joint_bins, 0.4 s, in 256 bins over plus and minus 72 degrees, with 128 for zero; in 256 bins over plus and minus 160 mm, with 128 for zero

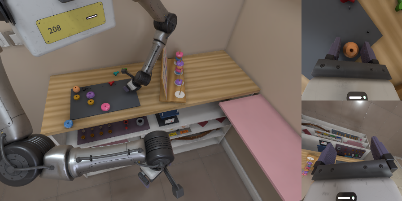R joints 43 14 -63 82 44 -93 55, 506 -43 1082, 0 0 -100, 0 -100 0, 94. L joints -6 49 -78 96 57 -59 58, -46 260 879, -66 -15 -74, -22 98 0, 56. Torso joints 662. Base. Camera 630 -195 1679, -46 45 -76, 69 73 1

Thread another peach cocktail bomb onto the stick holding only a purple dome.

128 128 128 128 128 128 128 255 128 128 128 128 128 128 128 105 128 128 128 128
